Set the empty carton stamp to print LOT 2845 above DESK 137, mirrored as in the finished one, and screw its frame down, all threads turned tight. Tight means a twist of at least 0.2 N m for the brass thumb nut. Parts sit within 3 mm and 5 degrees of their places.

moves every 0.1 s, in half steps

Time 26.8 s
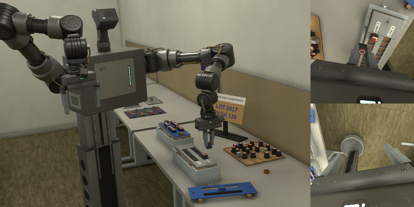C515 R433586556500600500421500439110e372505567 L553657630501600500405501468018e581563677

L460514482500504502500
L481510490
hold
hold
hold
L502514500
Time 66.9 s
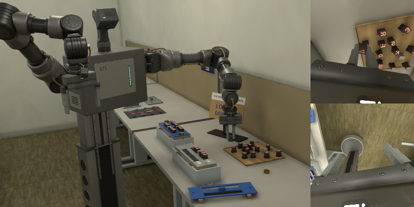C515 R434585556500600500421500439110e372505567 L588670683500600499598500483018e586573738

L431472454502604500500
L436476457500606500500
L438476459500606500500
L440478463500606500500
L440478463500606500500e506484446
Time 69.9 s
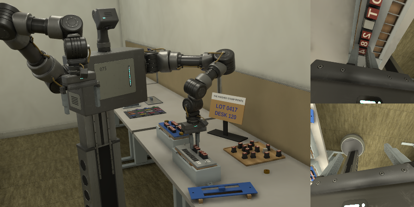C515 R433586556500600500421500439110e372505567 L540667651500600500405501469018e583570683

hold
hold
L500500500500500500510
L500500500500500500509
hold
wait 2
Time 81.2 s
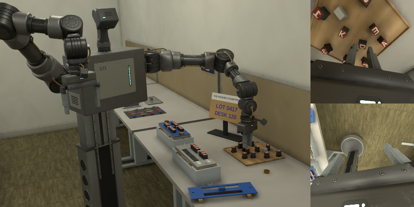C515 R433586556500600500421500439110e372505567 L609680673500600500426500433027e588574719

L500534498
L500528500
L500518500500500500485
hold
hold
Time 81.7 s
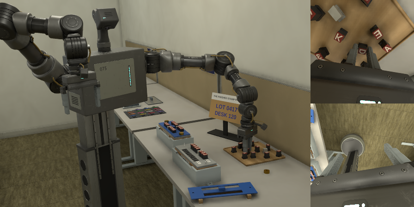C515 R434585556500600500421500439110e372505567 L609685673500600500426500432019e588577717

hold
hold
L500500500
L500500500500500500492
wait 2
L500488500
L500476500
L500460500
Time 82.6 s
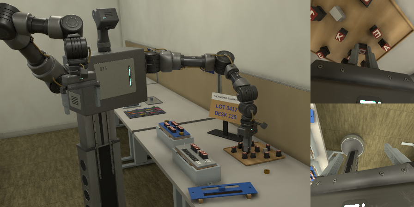C515 R434586556500600500421500439110e372505567 L609683673500600500426500432018e588576717

L494450499500502500500
L476442483500504500500
L450444464500508500500
L420450439500512500500
Re500502500 L400456425500516502500e501474450
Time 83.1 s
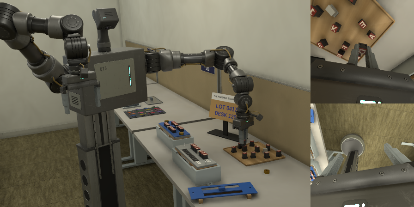C515 R434585556500600500421500439110e372505567 L600670667501600500423500436018e589570718

L386462415500520502500
L384462415500522500500
L384462415500524500500
L386464415502524502500
L384468415502524502500e476476387
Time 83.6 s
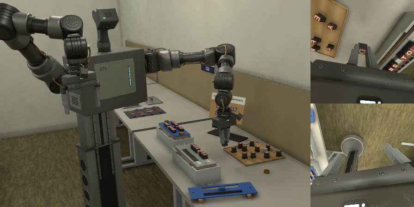C515 R434585556500600500421500439110e372505567 L573661646501600500413500451018e587565698

L384472415500522500500
L386480415500520500500
L392490422500518502500
L407500432500514502500
L424504443500510500500
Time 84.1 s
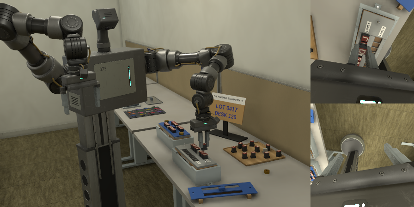C515 R433586556500600500421500439110e372505567 L547657626500600500406500466018e578563671

L446510460500508500500
L465514474
L481510488
L494504495
hold
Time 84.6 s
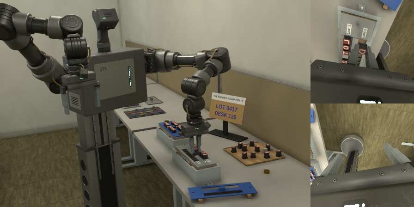C515 R433586556500600500421500439110e372505567 L538659620500600500405500469018e573565662

hold
hold
L500512500
L498526500e500510496
L498532502
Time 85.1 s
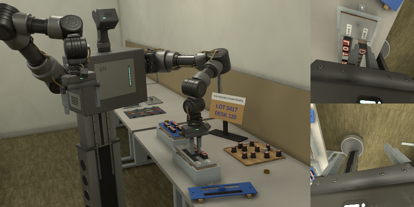C515 R433586556500600500421500439110e372505567 L538661620500600500405500469018e573566662

L500526500
L502520500
L500516500498500500500
L500516502
L500516502
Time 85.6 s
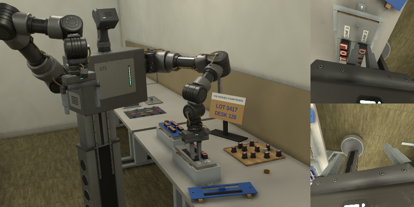C515 R433586556500600500421500439110e372505567 L538667620500600500405500469018e573570661

hold
L500504500
hold
hold
L500500500500500500510
L500500500500500500509
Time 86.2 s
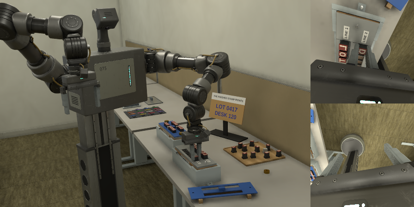C515 R433586556500600500421500439110e372505567 L538668620500600500405500469022e573571661

hold
hold
L500496500
L500490500
L500478500
L500468500
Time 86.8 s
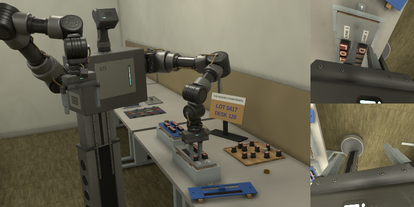C515 R434586556500600500421500439110e372505567 L538666620500600500405500469027e573569661

L513464507
L538466522500502500500
L572476540500506500500
L601490555500508500500
L618506563500510500500
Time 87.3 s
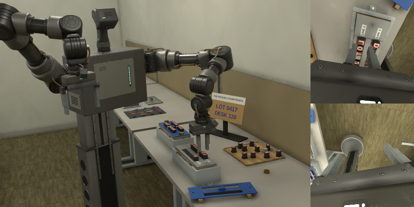C515 R433586556500600500421500439110e372505567 L550659626500600499404500472027e579564673

L624514566502510500500e540498597
L623524568502512500500e532502592
L622528565500512500500e525506585
L620534565500514500500
L622538565500514500500
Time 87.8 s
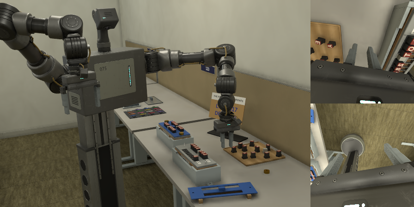C515 R433585556500600500421500439110e372505567 L580665642500600500402500482027e587566695

L620542565500512498500
L614540563500510498500
L603534555498508498500
L584526545498508500500
L567520535
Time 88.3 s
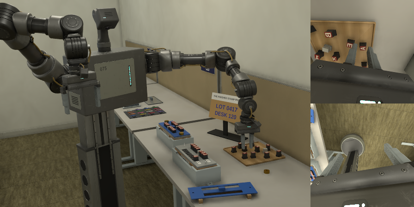C515 R434586556500600500421500439110e372505567 L606674657500600500400500490027e588571706

L548514523500504498500
L529510515
hold
hold
L500498500
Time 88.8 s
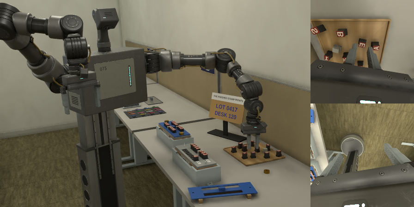C515 R434586556500600500421500439110e372505567 L613676661500600500400500492027e588572706

hold
L500502500
L500514500
L500528500
L500536500
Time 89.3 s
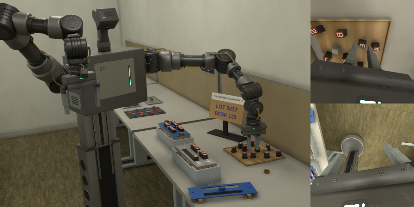C515 R434586556500600500421500439110e372505567 L613679661500600500400500492027e588574705

L500536500
L500528498
L500518500500500500485
hold
hold
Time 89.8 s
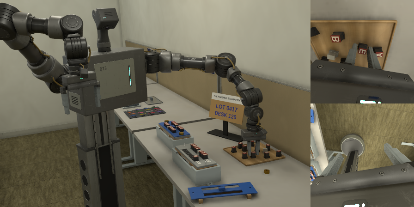C515 R434586556500600500421500439110e372505567 L613685660500600500400500492025e588578703

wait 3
L500500500500500500492
hold
hold
L498488500
L498476500
L500460500e503468508
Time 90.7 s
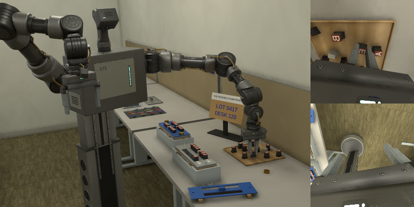C515 R434586556500600500421500439110e372505567 L613683660500600500400500492018e588576704

L496450500
L473442489500498500500
L444444476500496500500
L412450458502494500500
L389456448502490502500
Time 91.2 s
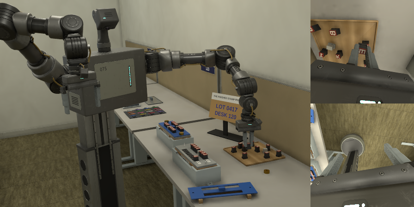C515 R434585556500600500421500439110e372505567 L603670656501600500401501489018e588568706

L376460440500488502500
L372460440500488502500e493476453
L372462442500488500500
L372462440500488500500
L372468442500488502500
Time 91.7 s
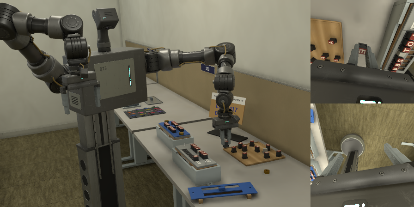C515 R434586556500600500421500439110e372505567 L573661642501600500402501480018e586563694

L376474440500488502500
L385484447502490502500
L397492453502490500500e464494410
L408498458500492502500e464498422
L421504463500494500500e465500430
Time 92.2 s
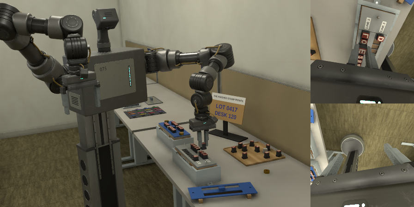C515 R434586556500600500421500439110e372505567 L546657629501600500404501471018e579562672

L441510473
L460514482500498500500
L481510490
hold
hold
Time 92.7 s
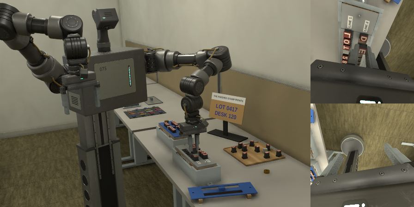C515 R433586556500600500421500439110e372505567 L537659624500600500405500469018e574564664

hold
hold
L498514500
L498526500
L500532502
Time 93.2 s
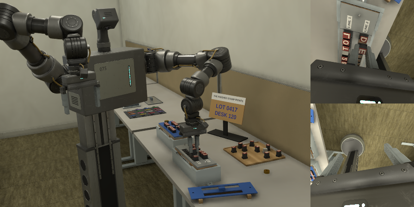C515 R433586556500600500421500439110e372505567 L536661624500600500405500470018e574566664

L502524500
L500520502
L500516500
L500516500
L500516500
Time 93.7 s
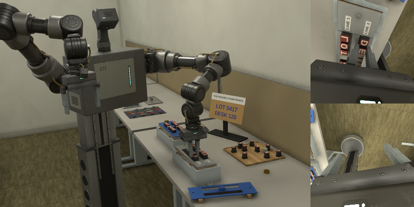C515 R433586556500600500421500439110e372505567 L537666624500600500405500469018e574569663

hold
hold
hold
L500500500500500500510
L500500500500500500509
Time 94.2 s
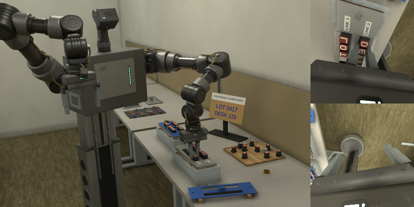C515 R433586556500600500421500439110e372505567 L537668624500600500405500470019e574571663

hold
hold
L500498500
L500492500
L500484500
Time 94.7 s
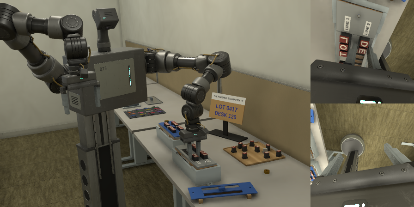C515 R434586556500600500421500439110e372505567 L537667624500600500405500470027e574570663

L500474500
L504466502
L527464509498498500500
L556470520498496500500
L593484532498494500500
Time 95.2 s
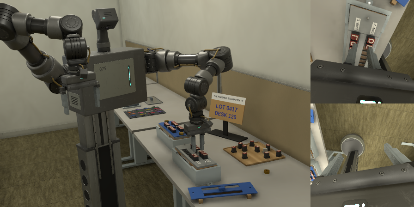C515 R433586556500600500421500439110e372505567 L543659627500600499405500468027e577565668

L618498539496492500500
L634510543494490497500e543498603
L636516545494488497500e534500596
L634520543494488497500
L632522542494488497500
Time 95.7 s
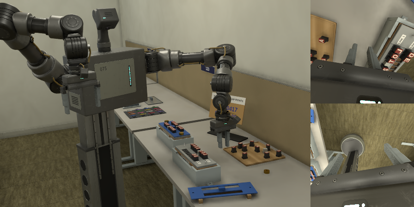C515 R434585556500600500421500439110e372505567 L576662637502600495409500460027e586565691

L634526543494488495500
L632526542494488495500
L632526542494488497500
L634524545494486497500
L634526545496486496500e502514514
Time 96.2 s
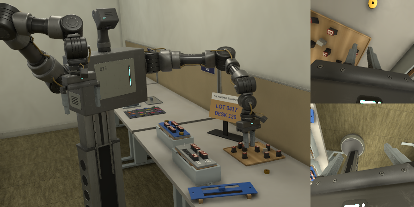C515 R434586556500600500421500439110e372505567 L608669648504599491413499450027e588570705

L630524542499488492500
L628524540503490486500
L621522537508492483500
L605520532510494485500
L586516523507494489500
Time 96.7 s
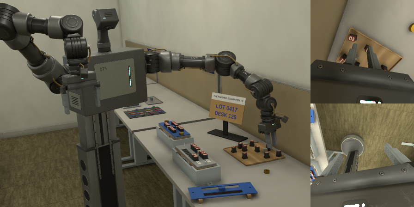C515 R434586556500600500421500439110e372505567 L637674658515599496418510444027e587575700

L561512517
L541508512
L521504506500498498500
hold
hold
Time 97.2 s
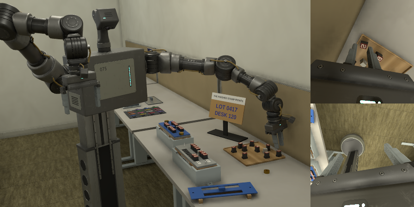C515 R434586556500600500421500439110e372505567 L645676660517599497419512443027e586580693

hold
hold
L500514498500502500500
L500530500
L498540500
L498536500
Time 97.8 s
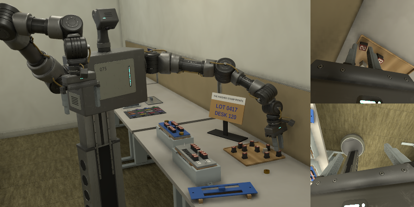C515 R434586556500600500421500439110e372505567 L645680660517599497419512443027e585584691

L500526498
L500516500500500500485
hold
hold
L500500500
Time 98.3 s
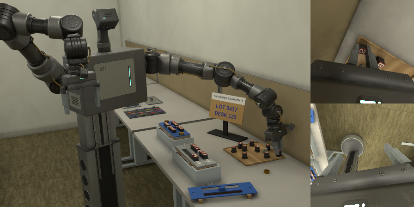C515 R433586556500600500421500439110e372505567 L645684660517599497419512443019e584587690

hold
hold
L500490500500500498492
L500476500
L500458500
L496450502500496502500
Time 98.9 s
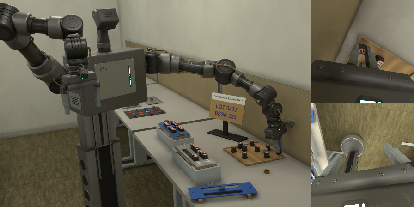C515 R434586556500600500421500439110e372505567 L645680660518598497419513443018e585583692

L474446495500484502500
L445452486498466504500
L410460474491446509500
L387468468487428513500
L373472466487414511500
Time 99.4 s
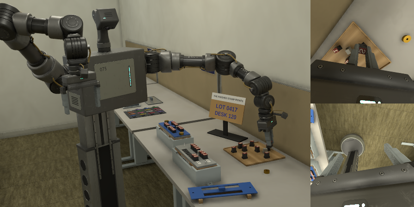C515 R434586556500600500421500439110e372505567 L630670656514599497442506419018e588574703

L371476466489406507500
L375478466494402503500
L379480467498400504500e497500475
Re498500500 L383480467500400502500e493478449
Re498500500 L383480467500400502500e489456432
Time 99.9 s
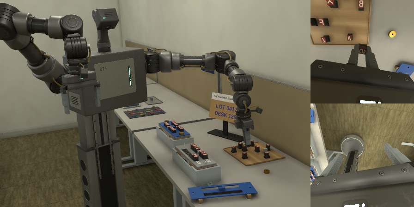C515 R434585556500600500421500439110e372505567 L600664647513599501519499402018e588573702

L385480469502402502500e486446424
L385480469502402502500e481446419
L383480469502400502500e475456417
L381482469500400502500e472462423
L375484468500400502500e472472429
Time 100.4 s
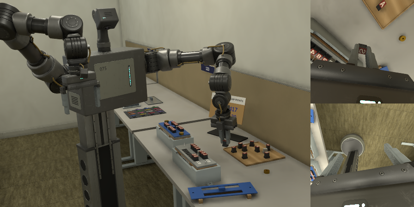C515 R433586556500600500421500439110e372505567 L572659640507599510585499447018e583561683

L373488468500402502500e469486430
L377492469502412502500e467488430
L387496468500424502500e469492436
L403502471500440502500e468502442
L418506477500452502500
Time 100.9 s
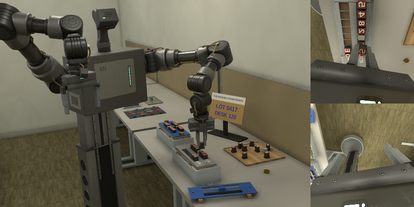C515 R433586556500600500421500439110e372505567 L544657632499599512599499514018e575559667

L441510486500466502500
L461514492500478502500
L480512496
L492506497500496500500
L500500500
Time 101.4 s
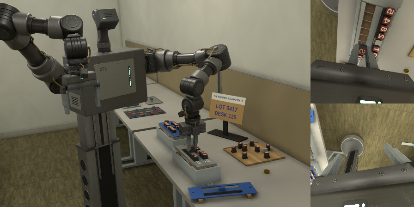C515 R434586556500600500421500439110e372506567 L535659629496599511595500530018e573562662

hold
hold
hold
L500512500
L500526500
L498532502
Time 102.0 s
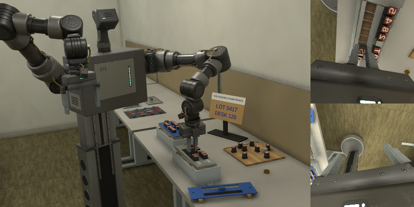C515 R433586556500600500421500439110e372506567 L535662629496599511595500531018e573564662

L500526500
L500520500
L500516500
L498514502
L500514500
